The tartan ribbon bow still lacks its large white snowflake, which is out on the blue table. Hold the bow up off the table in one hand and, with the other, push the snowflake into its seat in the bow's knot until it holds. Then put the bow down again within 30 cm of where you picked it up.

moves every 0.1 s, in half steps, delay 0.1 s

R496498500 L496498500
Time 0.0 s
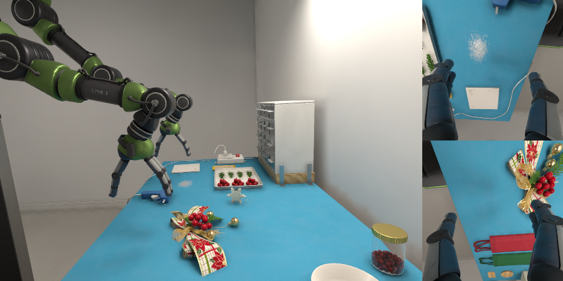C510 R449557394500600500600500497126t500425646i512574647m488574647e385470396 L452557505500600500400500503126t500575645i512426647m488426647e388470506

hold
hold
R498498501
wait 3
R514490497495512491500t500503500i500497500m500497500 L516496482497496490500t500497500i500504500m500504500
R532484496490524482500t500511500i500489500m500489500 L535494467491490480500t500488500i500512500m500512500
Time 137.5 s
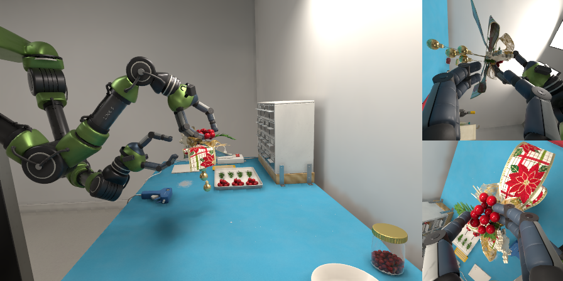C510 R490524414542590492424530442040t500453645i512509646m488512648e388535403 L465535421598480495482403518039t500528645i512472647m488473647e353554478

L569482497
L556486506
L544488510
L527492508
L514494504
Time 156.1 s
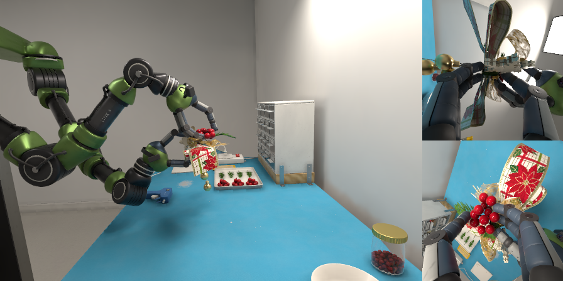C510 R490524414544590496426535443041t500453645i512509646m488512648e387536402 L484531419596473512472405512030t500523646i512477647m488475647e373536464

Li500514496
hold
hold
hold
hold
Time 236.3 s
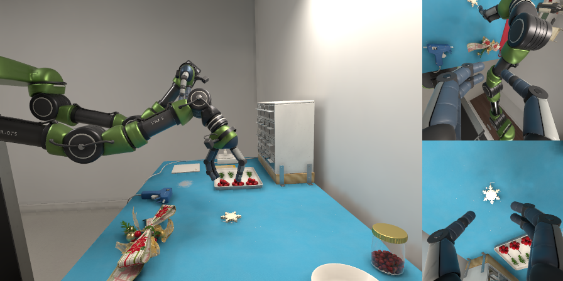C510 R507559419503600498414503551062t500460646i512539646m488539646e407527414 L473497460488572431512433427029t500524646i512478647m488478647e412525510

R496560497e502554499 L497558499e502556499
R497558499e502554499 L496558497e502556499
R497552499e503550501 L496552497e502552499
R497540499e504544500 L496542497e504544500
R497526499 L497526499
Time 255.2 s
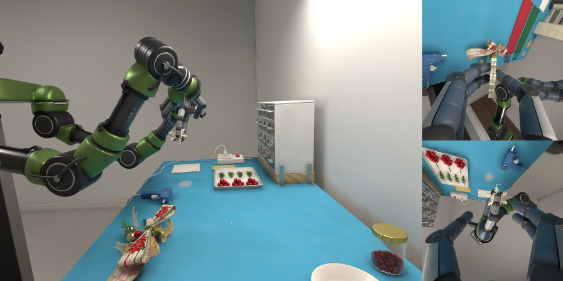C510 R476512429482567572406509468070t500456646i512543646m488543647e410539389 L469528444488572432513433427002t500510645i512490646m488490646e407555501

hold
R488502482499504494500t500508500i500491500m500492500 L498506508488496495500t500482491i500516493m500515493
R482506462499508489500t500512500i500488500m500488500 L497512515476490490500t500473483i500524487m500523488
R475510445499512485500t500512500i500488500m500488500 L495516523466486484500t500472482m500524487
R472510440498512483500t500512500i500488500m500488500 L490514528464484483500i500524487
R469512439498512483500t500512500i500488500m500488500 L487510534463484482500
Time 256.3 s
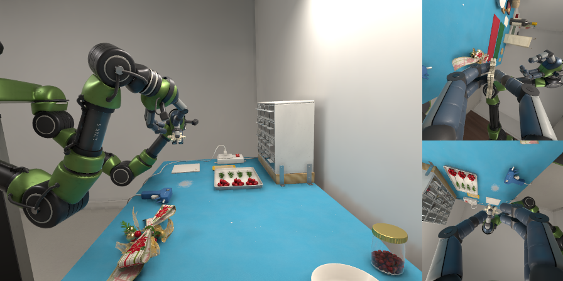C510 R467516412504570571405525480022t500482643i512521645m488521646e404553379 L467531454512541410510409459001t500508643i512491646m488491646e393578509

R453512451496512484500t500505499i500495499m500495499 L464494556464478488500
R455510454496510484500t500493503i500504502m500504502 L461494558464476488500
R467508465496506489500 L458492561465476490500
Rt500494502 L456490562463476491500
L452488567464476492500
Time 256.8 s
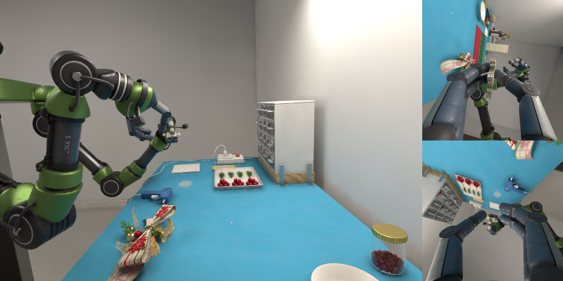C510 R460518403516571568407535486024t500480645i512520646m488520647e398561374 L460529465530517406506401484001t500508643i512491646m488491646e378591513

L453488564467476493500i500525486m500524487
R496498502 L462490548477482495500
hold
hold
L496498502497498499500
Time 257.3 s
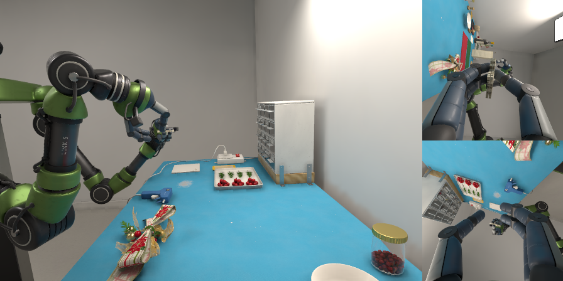C510 R459519402516572568407535486026t500478646i512521647m488521647e397562373 L453527475542499409503400503001t500508643i512491646m488491646e363600515

hold
L498498501
hold
R508500498503508501500
R524504494509522504500
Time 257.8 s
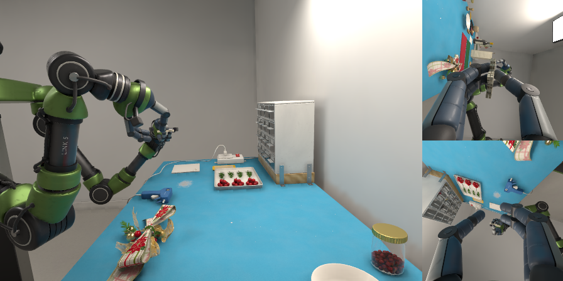C510 R459519402516572568407535486026t500478646i512521647m488521647e397562373 L453527475543498410503400503001t500508643i512491646m488491646e363600514

R541506487515534508500
R550508482518542508500
R554508478519544506500
R555510475520544503500
R554508470521544500500
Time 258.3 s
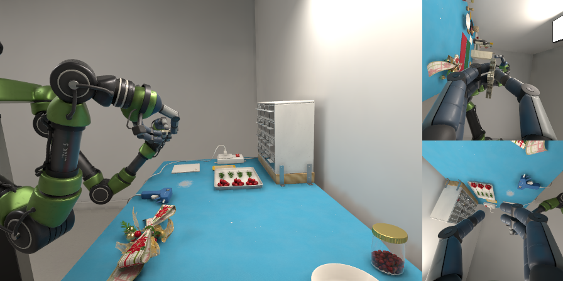C510 R468520399529565570405530511026t500478646i512521647m488521647e396564374 L453527475543498410503400503001t500508643i512491646m488491646e363600515

R555506468520546498500
R555506463519546497500
R553504460518546495500
R551504456519546492500 Lt500475485m500525486
R548502451518544490500
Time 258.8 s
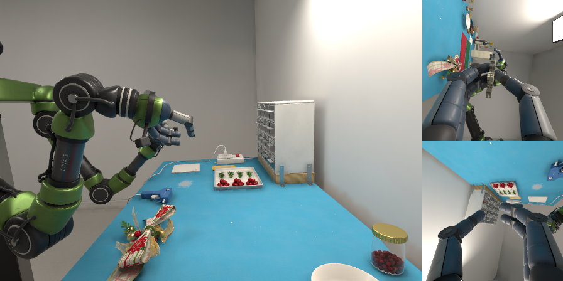C510 R479521393549556566413528541026t500478646i512521647m488521647e394568375 L453527475543498410503400503001t500508643i512491646m488491646e363600515

R548500446517544486500
R545498444516544484500
R543498440515544481500
R537494439511544478500
R534492436510542476500
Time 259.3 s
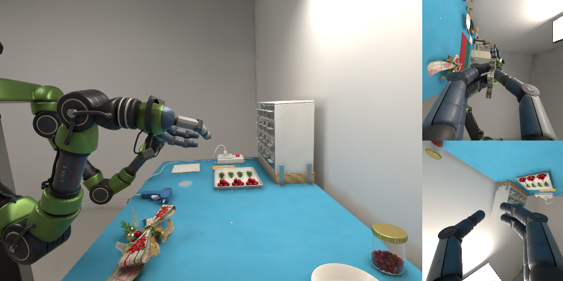C510 R490521382572544554432528568026t500478646i512521647m488521647e391573377 L453527475543498410503400503001t500508643i512491646m488491646e363600515

R528488435508542473500
R522486436504540470500
R516484437501538468500
R510480440499536464500
R504482441496534463500
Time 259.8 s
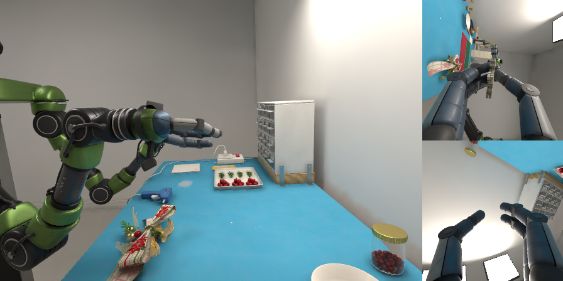C510 R496519367592524530462535586026t500478646i512521647m488521647e387578379 L453527475543498410503400503001t500508643i512491646m488491646e363600515

R499482448491530462500
R495484457486526462500 Lt500475486i500526485
R492482473481520460500
R487484489476514461500
R483484507470508462500
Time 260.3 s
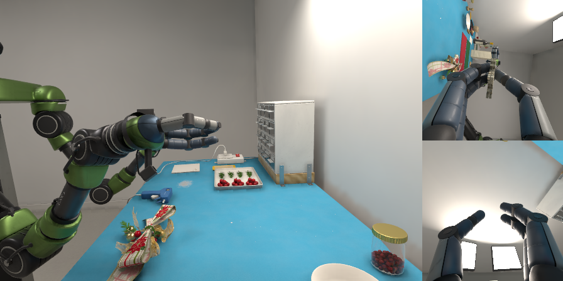C510 R497515357599503512487546588026t500478646i512521647m488521647e382584381 L453527475543498410503400503001t500509644i512491646m488491646e363600515

R481484524467500464500
R481484540464492467500
R479484553463486470500
R475484563464482472500
R471482568463480474500
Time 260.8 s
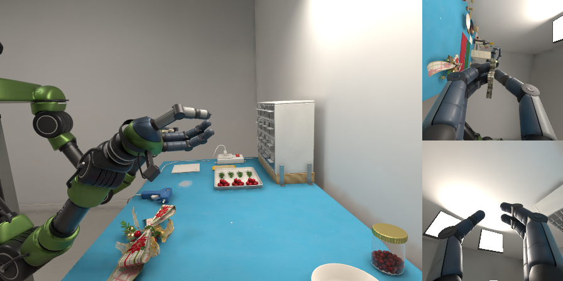C510 R493511363597481516502568573026t500478646i512521647m488521647e376589383 L453527475543498410503400503001t500509644i512491646m488491646e363600515

R468484574464478476500
R462482577463476477500
R458480578463474477500
R458480578463474477500
R458480578462474480500
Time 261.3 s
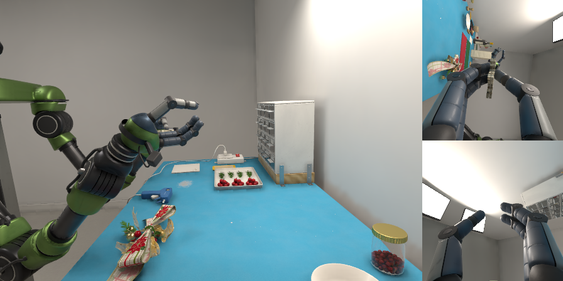C510 R487508378589472536504584554026t500478646i512521647m488521647e373592384 L453527475543498410503400503001t500509644i512491646m488491646e363600515

R460482577461476483500
R461486576460476485500
R463492575458476489500
R467500573456478494500
R471508568455478497500
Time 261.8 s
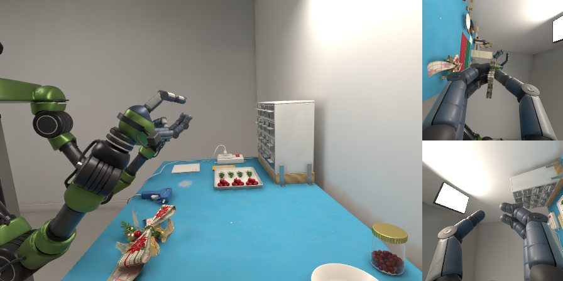C510 R480505393579475555507594533026t500478646i512521647m488521647e373592384 L453527475543498410503400503001t500509644i512491646m488491646e363600515

R474518562455480504500
R479526554455482509500
R484534545456486515500
R488542536457490521500
R492550527459492525500
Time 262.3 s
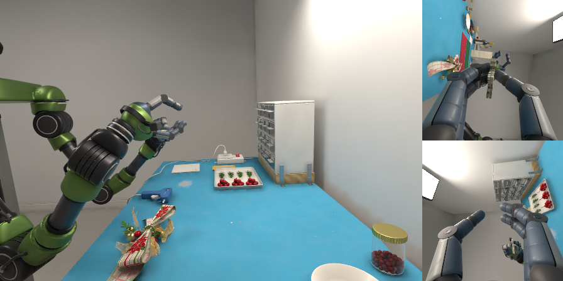C510 R475511406571499570501600500026t500478646i512521647m488521647e376589383 L453527475543498410503400503001t500509644i512491646m488491646e363600515

R493554517462496530500
R495560507464498533500
R493564499465500537500
R491568491468502538500
R489570483471506539500
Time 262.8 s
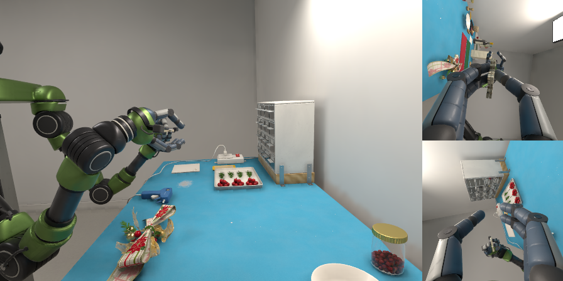C510 R474523409566532568480595475026t500478646i512521647m488521647e379587382 L453527475543498410503400503001t500509644i512491646m488491646e363600515

R486570478475508541500
R484568475476510543500
R481566469478512544500
R481564465480516543500
R476560461483518544500
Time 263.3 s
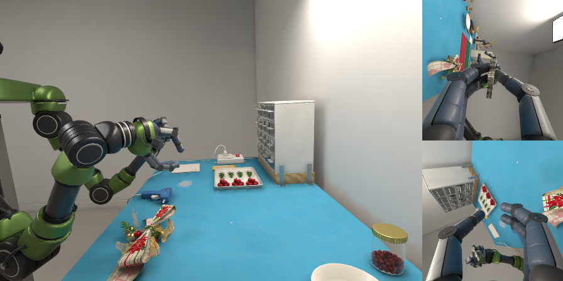C510 R471538404556561557453579462026t500478646i512521647m488521647e380586381 L453527475543498410503400503001t500509644i512491646m488491646e363600515

R475554459484520543500
R473550458486522542500
R472546456488524541500
R469544455491526541500 Lt500476487m500526485
R466540455492528541500
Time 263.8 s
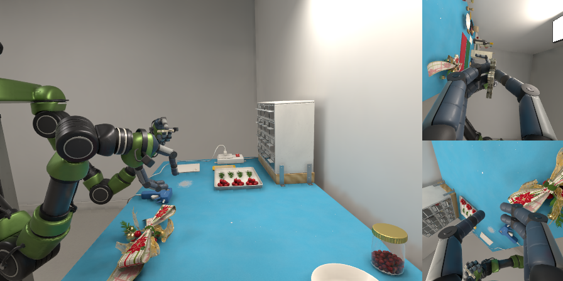C510 R466550395542580543427558464026t500478646i512521647m488521647e380585380 L453527475543498410503400503001t500509644i512491646m488491646e363600515

R464538456494530540500
R463534457496532539500
R463530457497534536500
R462528459499534535500
R460526460499534535500
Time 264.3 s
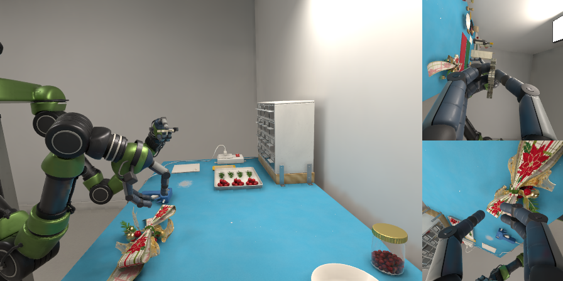C510 R460557387529589534410537479026t500478646i512521647m488521647e381584379 L453527475543498410503400503001t500509644i512491646m488491646e363600515

R459524463500536534500
R465518469499530528500
R476510481501520518500
hold
hold
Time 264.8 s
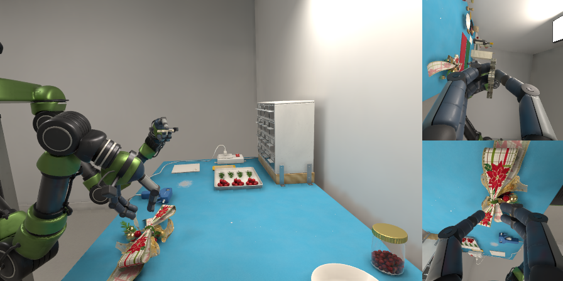C510 R452562380516594529401517500026t500478646i512521647m488521647e381584378 L453527475543498410503400503001t500509644i512491646m488491646e363600515

R498498501
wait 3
R500498500
hold
R500500500
hold
hold
R500524504504498498500
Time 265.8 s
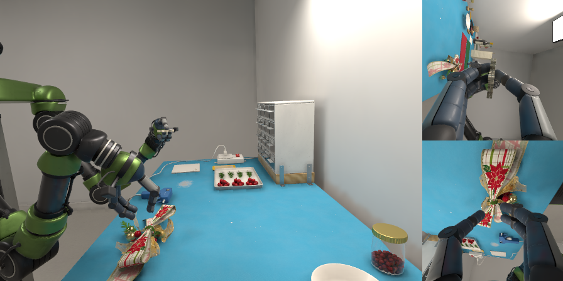C510 R452562380516594529401516501026t500478646i512521647m488521647e381584378 L453527475543498410503400503001t500509644i512491646m488491646e363600515

R501548511504496495500
R504562516
R505558518
R507546517502498499500
R505538513
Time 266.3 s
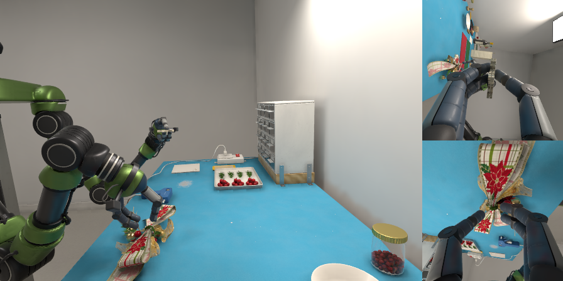C510 R453569381517594531402518499026t500478646i512521647m488521647e376589380 L453527475543498410503400503001t500509644i512491646m488491646e363600515

R503526510
R501518506
hold
hold
hold
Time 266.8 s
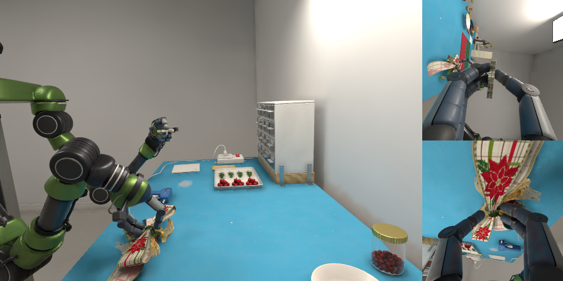C510 R454576384516593532402518499026t500478646i512521647m488521647e373591382 L453527475543498410503400503001t500509644i512491646m488491646e363600515

hold
hold
hold
R498502501
R499504503
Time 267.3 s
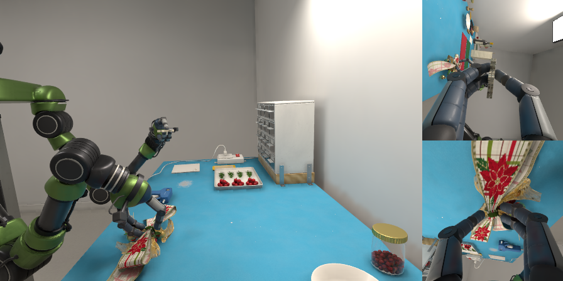C510 R454576384516593532402518499026t500478646i512521647m488521647e373591382 L453527475543498410503400503001t500509644i512491646m488491646e363600515

R499506503
Li500526484
hold
hold
hold
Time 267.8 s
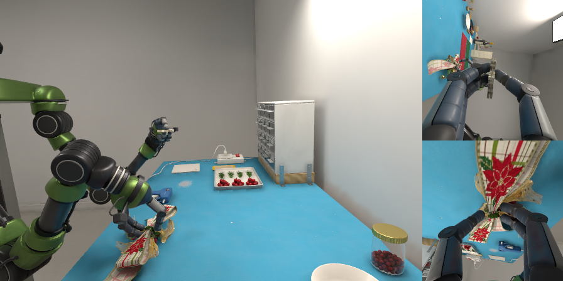C510 R454577384516593532402518499026t500478646i512521647m488521647e372592382 L453527475543498410503400503001t500509644i512491646m488491646e363600515

hold
R498498501
hold
Rt500505500i500495500m500495500
hold
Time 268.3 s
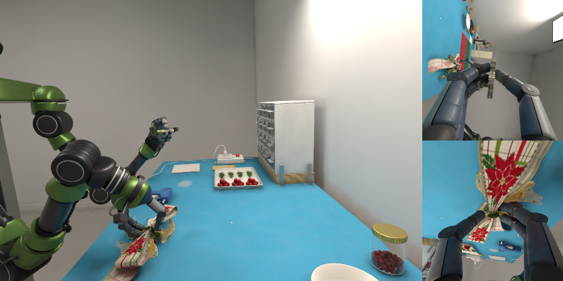C510 R454577384516593532402518499026t500478646i512521647m488521647e372592382 L453527475543498410503400503001t500509644i512492646m488491646e363600515

Rt500506500i500495500m500495500
Rt500503500i500495500m500494500
Rt500500499i500495500m500494500
Ri500494500m500494500
Ri500494499m500493499
